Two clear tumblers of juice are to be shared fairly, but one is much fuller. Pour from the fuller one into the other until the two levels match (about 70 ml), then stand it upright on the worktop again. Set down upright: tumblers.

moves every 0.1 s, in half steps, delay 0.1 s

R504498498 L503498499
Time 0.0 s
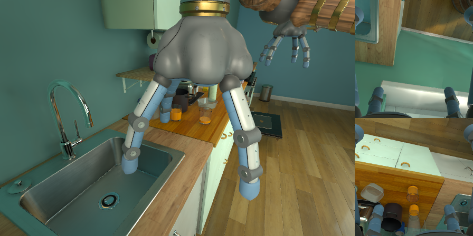C526 R627525469500600500414500448195t500390679i609500679m500609679r391500679e731471471 L508538309500600500586500552195t500610679i610500679m500390679r390500679e572476390

R504502498 L503502499
R503512499e495518501 L504512498e502518504
R503526499e495532501 L504526498e503532502
R503538499e496542500 L503538499e503542502
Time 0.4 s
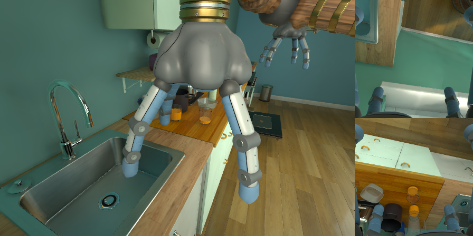C526 R627527469500600500414500448195t500390679i609500679m500609679r391500679e731472471 L508541309500600500586500552195t500610679i610500679m500390679r390500679e572478390

R503546499e495550501 L503546499e502550504
R503546499e495548501 L503544499e502548504
R504544498e495546501 L503542499e502546504
R504536498e496542500 L504536498e503542502
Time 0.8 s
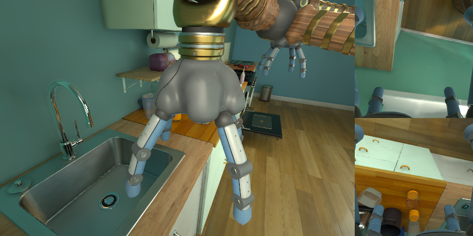C526 R627538469500600500414500448195t500390679i609500679m500609679r391500679e731482471 L508551310500600500586500552195t500610679i610500679m500390679r390500679e572487391

R504536498e496544500 L504536498e503544502
R504542498e495548501 L503540499e502548504
R503538499e495544501 L503538499e502544504
R502534501e493538500 L503534499e503538502
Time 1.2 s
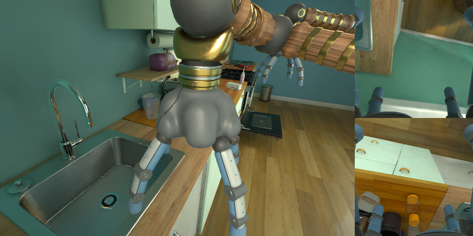C526 R628548469500600500414500448195t500390679i609500679m500609679r391500679e731493471 L508561309500600500586500552195t500610679i610500679m500390679r390500679e572499391

R501536498e496540500 L503534499e503540502
R502538497e496544500 L503536499e503544502
R504538498e496546500 L501538498e503546502
R503534499e496544500 L502534497e502542501
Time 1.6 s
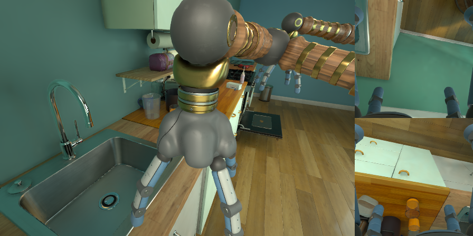C526 R627557469500600500414500448195t500390679i609500679m500609679r391500679e731502471 L508570310500600500586500552195t500610679i610500679m500390679r390500679e572508391

R503524499e494534499 L504524498e503534502
hold
L503500499
hold
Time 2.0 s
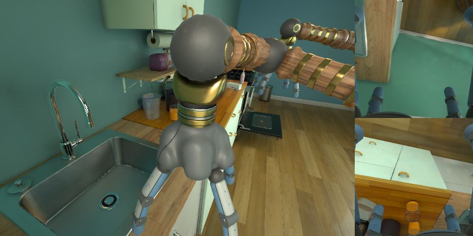C526 R627560469500600500414500448195t500390679i609500679m500609679r391500679e731506471 L508573309500600500586500552195t500610679i610500679m500390679r390500679e572511390

hold
hold
R506500501 L501500510t500498500i498500500m500502500r502500500
R515500502 L502498524502500501500t500493500i493500500m500507500r507500500
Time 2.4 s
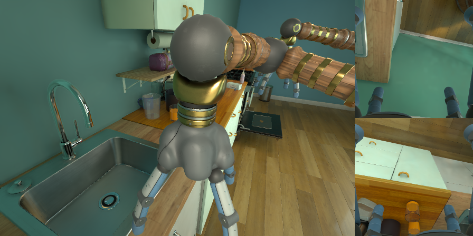C526 R628560469500600500414500448195t500390679i609500679m500609679r391500679e731506471 L508573310500600500586500552195t500609679i609500679m500391679r391500679e572511391

R525500505 L503498543503502502500t500488500i488500500m500512500r512500500
R533500508 L501498561505502503500t500489500i489500500m500512500r512500500
R541500510 L500498583506502501500t500492500i489500500m500511500r511500500e549504531
R545498510 L499498597506504501500t500495500i489500500m500511500r511500500e555498530
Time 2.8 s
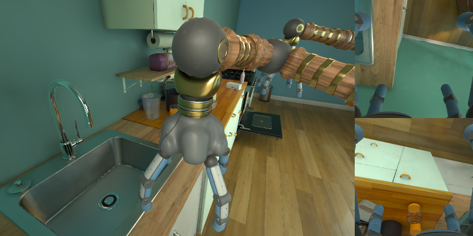C526 R634560471500600500414500448195t500390679i609500679m500609679r391500679e737507472 L507573324499600503586499551171t500596679i595500679m500405679r405500679e580512396

R550498513 L499498601507504504500t500495500i489500500m500511500r511500500
R555498513e547504500 L499498601507504504500t500494500i489500500m500511500r511500500
R556500514e548502498 L499500601508504502500t500493500i489500500m500511500r511500500
R555500513e546504497 L497500600510504503500t500492500i489500500m500511500r511500500
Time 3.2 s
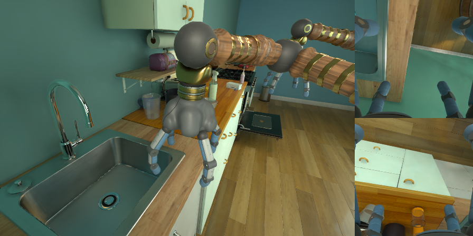C526 R644560474500600500414500448195t500390679i609500679m500609679r391500679e745507471 L507573345497600507588499548152t500589679i583500679m500417679r417500679e590512401

R555500513 L495500599510502503500t500491500i489500500m500512500r512500500
R553498512 L497500600508502502500t500491500i495500500m500505500r505500500e542502515
R550498510 L497502600508504502500t500491500i495500500m500505500r505500500e540502514
R545498510 L497502600510504503500t500491500i496500500m500503500r503500500e537502512
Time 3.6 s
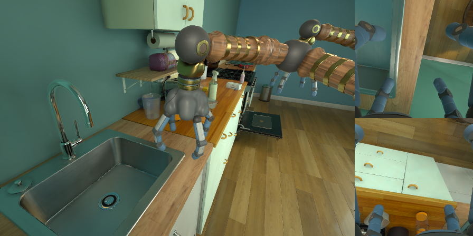C526 R657560477500600500414500448195t500390679i609500679m500609679r391500679e760508470 L506574371496599513589498546129t500577679i572500679m500428679r428500679e602513406

R539498509 L495502599510504503500t500503500i499500500m500501500r501500500e533504510
R531498507 L494502601510504503500t500495500i487500499m500513499r513500499e527508509
R520498505 L495502599510504503500t500498500i498500500m500501500r501500500e525506508
R512498503 L495504599507504504500t500496500m500499500r499500500e524506507
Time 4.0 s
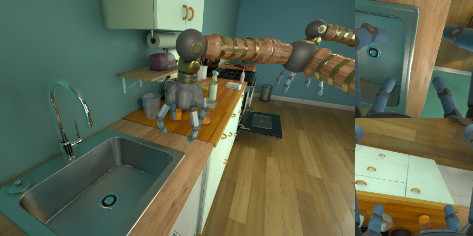C526 R664560480500600500414500448195t500390679i609500679m500609679r391500679e766509468 L505574394494598519590497543116t500572679i564500679m500436679r436500679e609513408

L495504599508504502500t500497499i505500500
R502498497 L493502598510502503500t500497500
L492504597510502503500t500498500e510510503
L493506598510504503500e503508502
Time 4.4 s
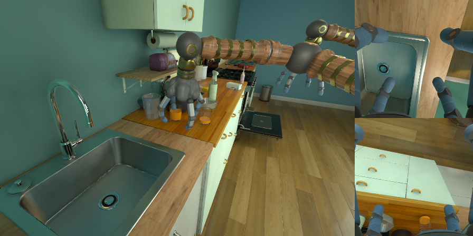C526 R665560480500600500414500448195t500390679i609500679m500609679r391500679e767509468 L504575415493597523591497542117t500569679i568500679m500432679r432500679e612514409

L495504599509504505500e503508502
L495504599509504505500e499512502
L495506599510504503500e488514500
L493508598510504503500e482514499
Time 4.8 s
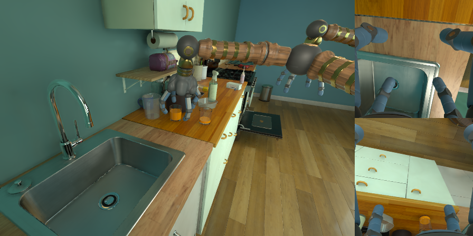C526 R665560480500600500414500448195t500390679i609500679m500609679r391500679e767509468 L503576438492596528592497539117t500569679i569500679m500432679r432500679e613516409

L492510597510502503500e480516498
L492508597510502503500e474518496
L493510595509504505500e470518496
L494512596510504503500e465520493
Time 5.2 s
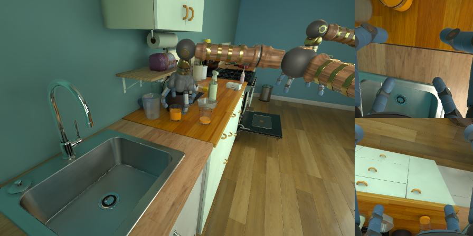C526 R665560480500600500414500448195t500390679i609500679m500609679r391500679e767509468 L502579464491594534593496536117t500569679i569500679m500432679r432500679e608519408

L493514598510504503500e455522490
L491514594510504503500e448526486
L492516588510502503500e445524484
L491518578510502503500
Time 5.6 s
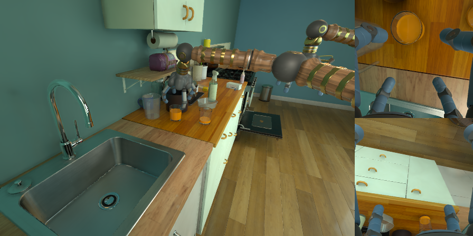C526 R665560480500600500414500448195t500390679i609500679m500609679r391500679e767509468 L501582487490592539594496534117t500569679i569500679m500432679r432500679e599523406

L493516563509502505500
L493514547507502504500
L494510529
L495508513504502500500
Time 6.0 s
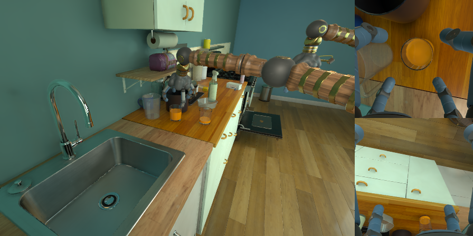C526 R665560480500600500414500448195t500390679i609500679m500609679r391500679e767509468 L501586499489590542595497532117t500569679i569500679m500432679r432500679e589526403

L496504502
hold
hold
hold
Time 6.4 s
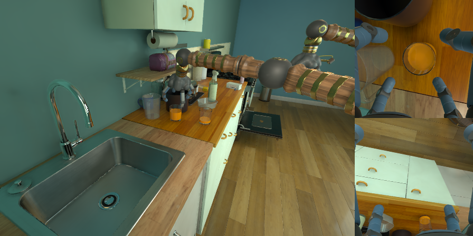C526 R665560480500600500414500448195t500390679i609500679m500609679r391500679e767509468 L500586501489590543595496531117t500569679i569500679m500432679r432500679e588527402

hold
L500498493
R499498495 L499496490
hold
hold
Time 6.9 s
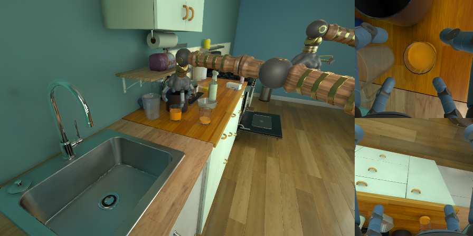C526 R665560480500600500414500448195t500390679i609500679m500609679r391500679e767509468 L500586500489590543595496531117t500569679i569500679m500432679r432500679e588527402

hold
L500506493t500495500i495500500m500505500r505500500
L497516494
L494526494t500495500i495500500m500505500r505500500
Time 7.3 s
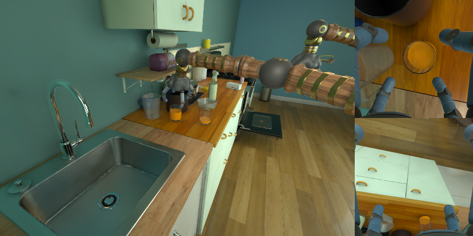C526 R665560480500600500414500448195t500390679i609500679m500609679r391500679e767509468 L500587500489590543595496532113t500566679i567500679m500434679r434500679e588527402

L492534493t500495500i495500500m500505500r505500500
L492544490t500495500i495500500m500505500r505500500
L493550491t500495500i495500500m500505500r505500500
L497550494t500495500i495500500m500505500r505500500
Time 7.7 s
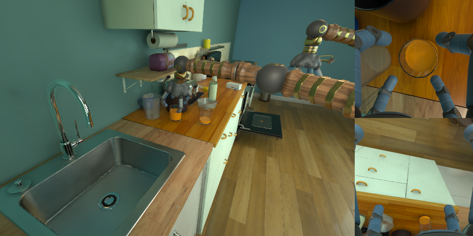C526 R665560480500600500414500448195t500390679i609500679m500609679r391500679e767509468 L497598499489590543595496532099t500559679i560500679m500440679r440500679e586533401

L500546496t500495500i495500500m500505500r505500500
L501542494t500494500i495500500m500505500r505500500
R500496496 L501534494t500494500i495500500m500505500r505500500e484518488
L501526494t500494500i495500500m500505500r505500500
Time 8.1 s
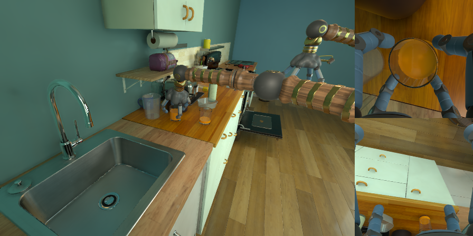C526 R665560480500600500414500448195t500390679i609500679m500609679r391500679e767509468 L497607499489590543595496532088t500553679i555500679m500445679r445500679e585538401

L501518494t500494500i495500500m500505500r505500500
L501516494t500499500i495500500m500505500r505500500
L500512496i501500500m500505500r501500500
L500508496i501500500m500505500
